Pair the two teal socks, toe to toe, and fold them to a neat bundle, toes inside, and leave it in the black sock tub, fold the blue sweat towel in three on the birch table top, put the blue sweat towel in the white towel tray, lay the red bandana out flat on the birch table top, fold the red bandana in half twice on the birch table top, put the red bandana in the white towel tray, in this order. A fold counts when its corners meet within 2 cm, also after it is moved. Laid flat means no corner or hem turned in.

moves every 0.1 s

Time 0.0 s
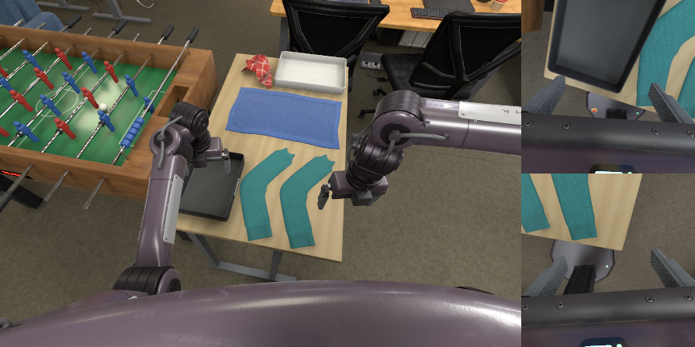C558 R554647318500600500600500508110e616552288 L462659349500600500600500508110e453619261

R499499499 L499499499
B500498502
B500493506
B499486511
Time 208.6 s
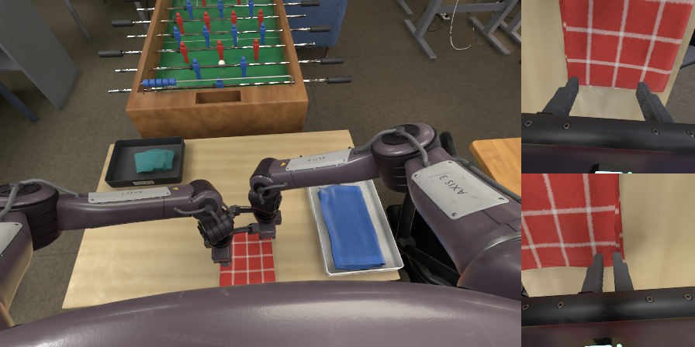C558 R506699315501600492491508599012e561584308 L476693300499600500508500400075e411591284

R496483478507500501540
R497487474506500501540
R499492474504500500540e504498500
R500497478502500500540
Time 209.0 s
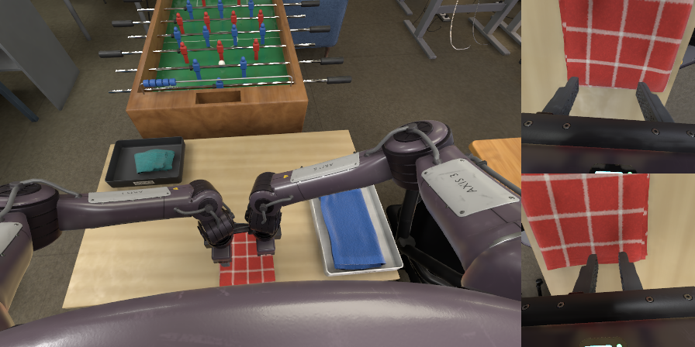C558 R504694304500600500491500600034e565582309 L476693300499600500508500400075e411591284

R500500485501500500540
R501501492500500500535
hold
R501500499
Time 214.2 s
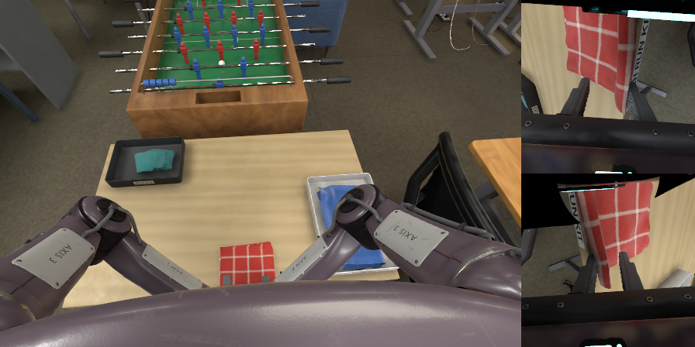C558 R506698278494576564493436576021e550605292 L478698276488576564504565424040e432602284

R500495494 L500495494500500500460
R501496494 L500496494500500500467
R501496495 L501497494
R501497496 L501497496
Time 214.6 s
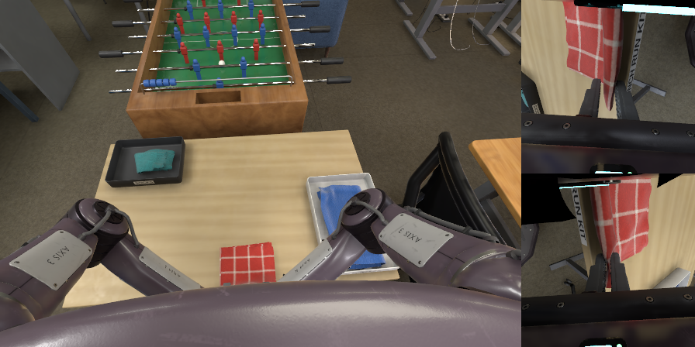C558 R506696276494577564493436576007e553607291 L478696274488576564504564424011e430603283

L501498497
R500499498
hold
hold
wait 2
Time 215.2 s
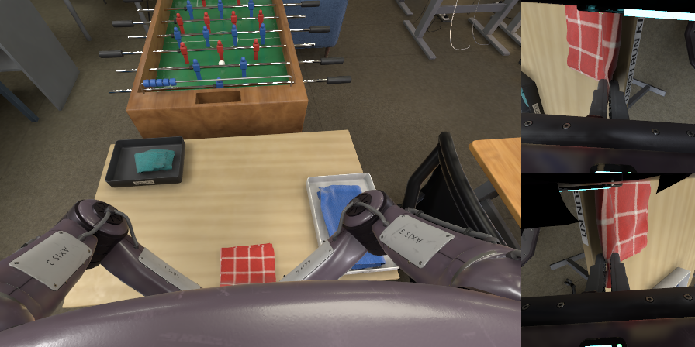C558 R506696275494577564493436576007e553607290 L478696273488576564504564424002e430603283

R500493505 L500493505499500500500
R499486512499500500500 L499485512498500499500
R499476521497500500500 L498476521497500498500
R498468528496500500500 L498468529497501498500
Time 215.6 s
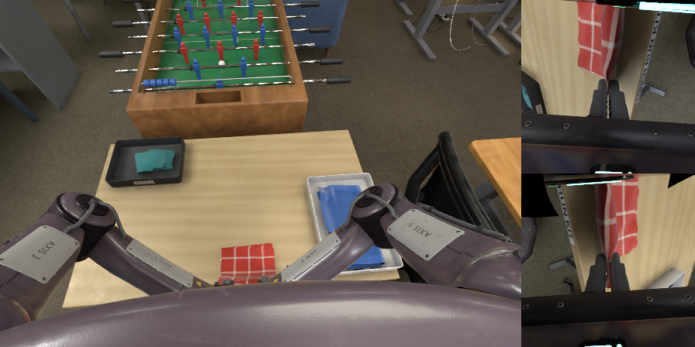C558 R506690281494578562493438578007e558604294 L478690279489578561505562422002e424599286

R498464531495501499500 L498464532496501498500
R497463532495501499500e545495497 L498463531496500498500
R498463531496500500500e546498489 L499463531496500497500
R499463531496499500500e541505478 L501464531496501497500
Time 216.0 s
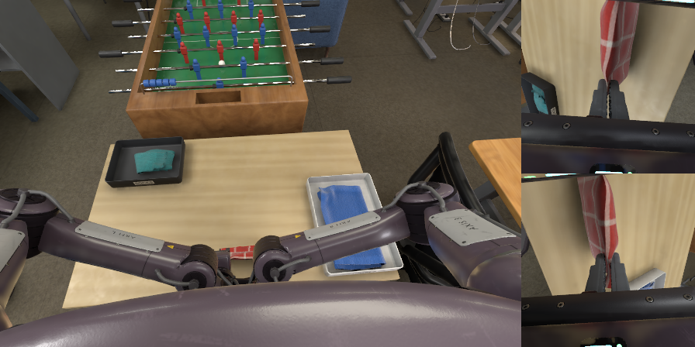C558 R504674295496583556493444583007e577602291 L477674292493583556507556417002e407591281

R504470532497499500500e532504480 L504470532497500498500
R508477532498499500500e523499487 L508477531498499499500
R511482535499499500500e519492497 L512481535499498499500
R517485539498498500500 L518483540499498499500
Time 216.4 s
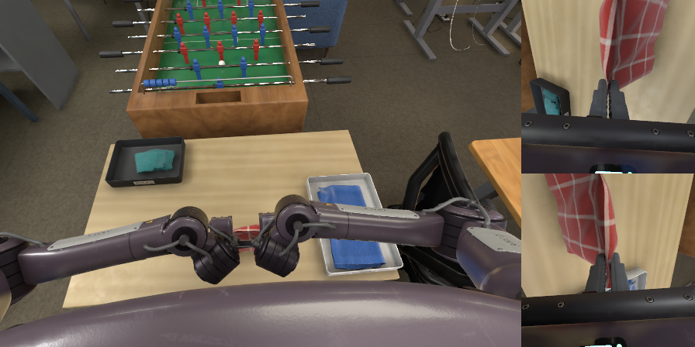C558 R508663310495585552491448585007e590603285 L480663307495586551508552415002e403603265

R520487542 L520486542499497500500
R521487542498498500500 L522486541499497500500
R521488541498497500500 L522486540499497500500
R520487541499497500500 L521485540500497500500
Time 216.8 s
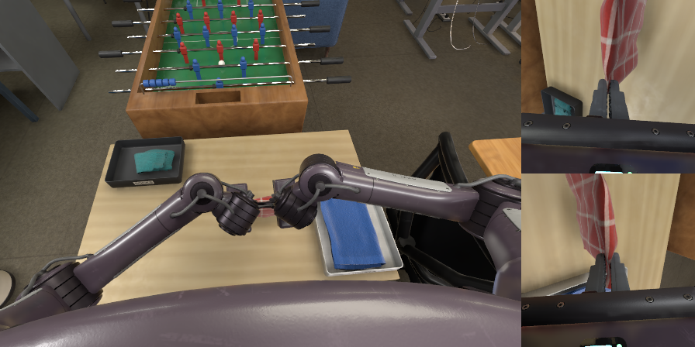C558 R516658329493587549488451586007e598591289 L488658325493587548511549413002e423616259

R519487540499498500500 L520485539500497499500
R519487540498498500500 L520485539499497499500
R516489533e506484506 L517488533
R511492523499499500500e503489505 L512491523500499500500
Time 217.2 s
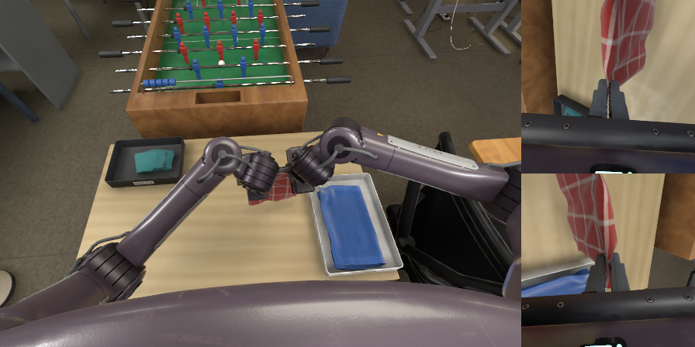C558 R524653346492588547485453587007e602584291 L497653341491588546515547413002e437615268

R506495512500499499500 L506493512
hold
hold
hold
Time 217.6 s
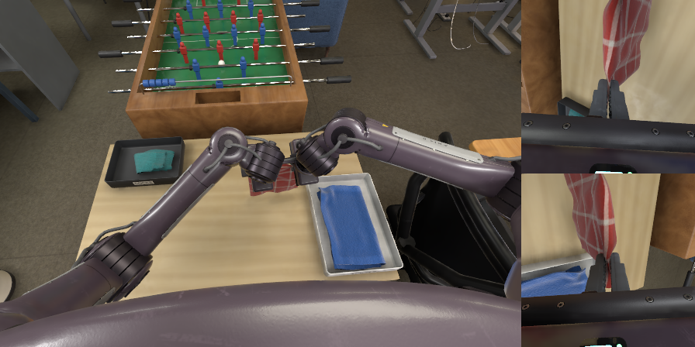C558 R526651349492588547484453587007e603582292 L498651345491588546515547413002e440614271

hold
hold
hold
R498500499 L498499499
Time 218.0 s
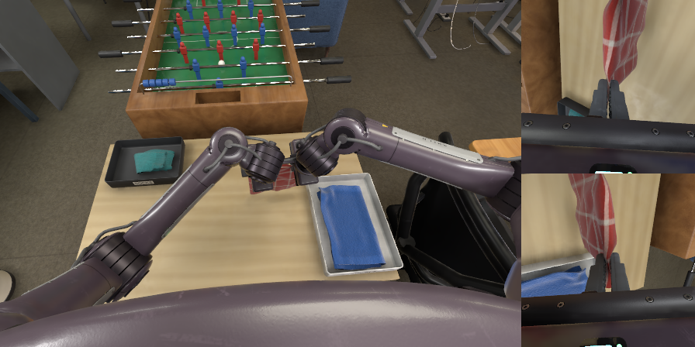C558 R526652349492588546484453587007e603582291 L498652345491588546515547413002e439613271

L498499499
R499499499
hold
hold
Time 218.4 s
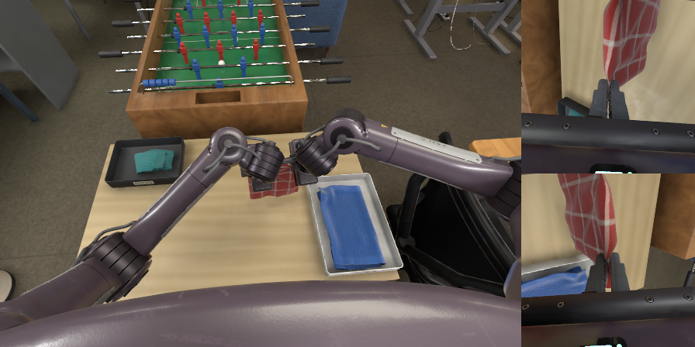C558 R525652350492588546484453587007e603582292 L498652345491588546515547413002e439613271

hold
B500497499
B501489497
L500499499500499500500 B501477494
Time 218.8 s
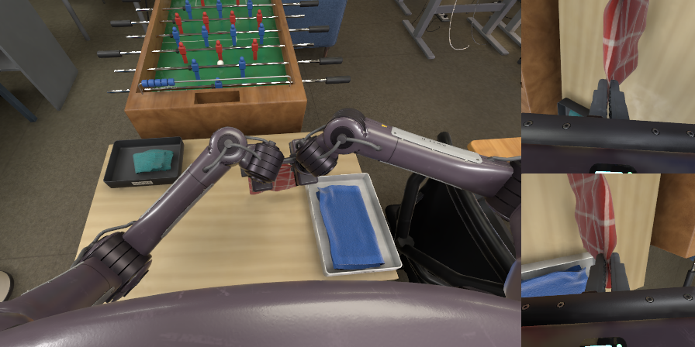C558 R526652350492588547484453587007e604582292 L499652345491588547515547413002e441613272

B502465491
B502455489
B502449487
B502447486
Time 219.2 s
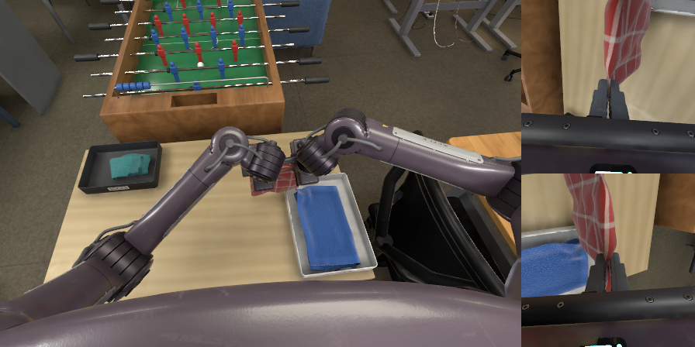C558 R526652350492588546484453587007e603582291 L499652345491588546516547413002e440613271

B503448486
B503452488
B502459490
B501468491
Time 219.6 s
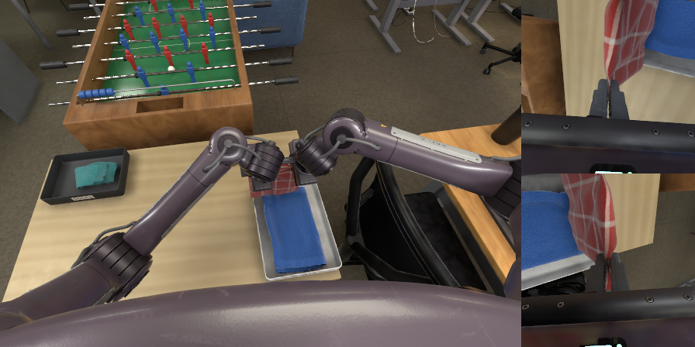C558 R525652349491588546484453587007e601583292 L497652345490588546516547413002e438614271

B501478494
B501490497
L497499498
hold
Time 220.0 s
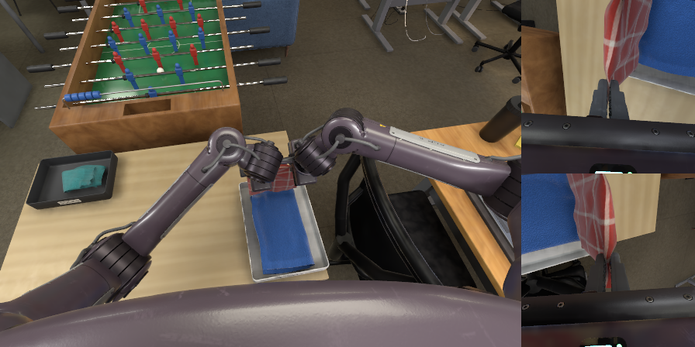C558 R524652349492588546484453587007e600583292 L497652345490588546516547413002e437614271

hold
hold
hold
hold
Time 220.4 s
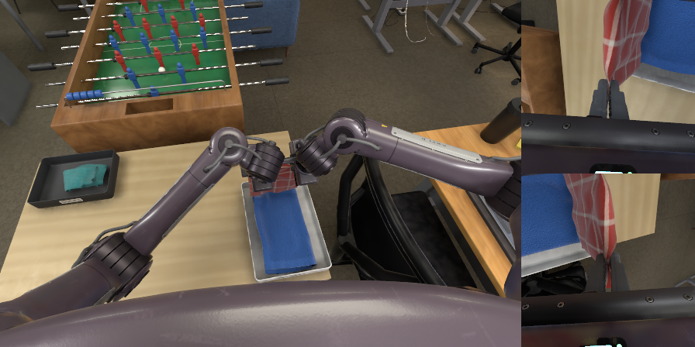C558 R526652350492588547484453587007e603582292 L498652345491588546516547413002e440614271

hold
hold
hold
R499499499
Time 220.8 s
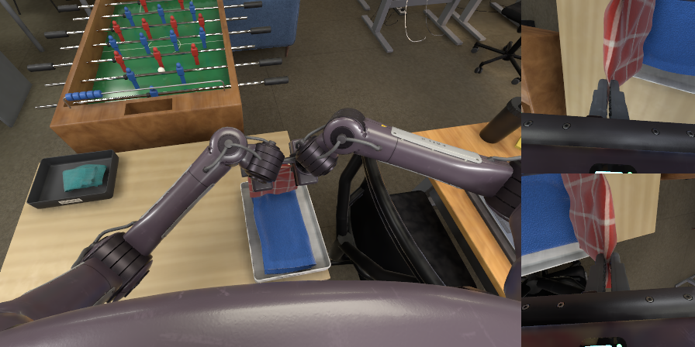C558 R525652350492588546484453587007e602582292 L498652345491588546516547413002e440614271

hold
hold
hold
hold
